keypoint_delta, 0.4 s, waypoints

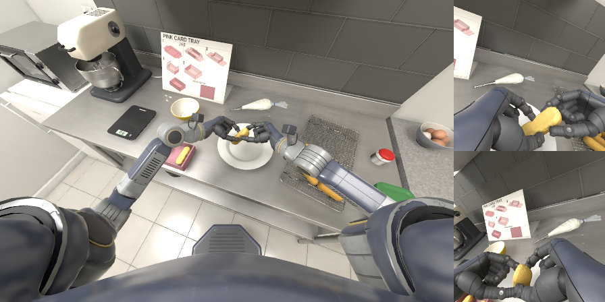R 71 448 349, -84 49 22, 26 2 97, 9, tips 21 28 125, 21 64 125, 5 40 63, -10 38 59, -21 38 54. L 34 464 358, 82 54 -18, -22 2 -98, 9, tips 21 -28 125, 21 -64 126, 6 -40 64, -10 -38 59, -21 -38 54. Base. Head 0 58. Camera 640, 0 85 53, 100 0 0

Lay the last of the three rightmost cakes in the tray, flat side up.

R506541499474421510472422501t500501500i500499500m501500499r500500500l502500500 L516459497448560516446561507t500499500i500501500m500500500r500500500l500500500 B500501500 E500499
